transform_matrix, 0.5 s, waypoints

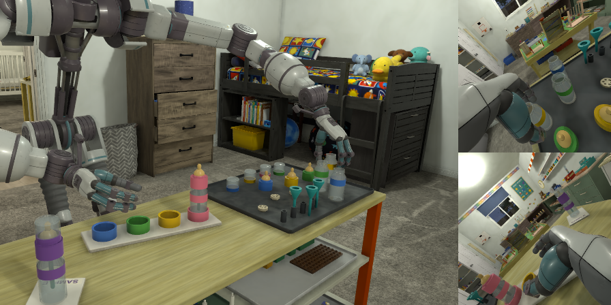R 557 -131 99, 64 73 -25, 75 -66 0, 73, tips 21 11 154, 30 104 155, 6 105 154. L 719 610 86, 0 0 -100, -100 4 0, 68, tips 21 -14 153, 30 -102 155, 5 -102 154. Base. Camera 1442 -705 509, -66 70 -27, 72 69 4
right matrix: 0.167 0.751 0.639 0.557 0.184 -0.660 0.728 -0.131 0.969 -0.003 -0.249 0.099; gripper: 0.073; thumb: 0.021 0.011 0.154; index: 0.030 0.104 0.155; middle: 0.006 0.105 0.154
left matrix: -0.040 -0.999 -0.004 0.719 -0.999 0.040 0.001 0.610 -0.001 0.004 -1.000 0.086; gripper: 0.068; thumb: 0.021 -0.014 0.153; index: 0.030 -0.102 0.155; middle: 0.005 -0.102 0.154
base: 0.000 0.000 0.000

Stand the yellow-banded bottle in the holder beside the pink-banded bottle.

right matrix: 0.165 0.751 0.639 0.557 0.184 -0.660 0.728 -0.131 0.969 -0.003 -0.247 0.099
left matrix: -0.040 -0.999 -0.001 0.718 -0.999 0.040 0.003 0.609 -0.003 0.001 -1.000 0.075; gripper: 0.064; thumb: 0.021 -0.017 0.153; index: 0.030 -0.099 0.155; middle: 0.005 -0.099 0.154
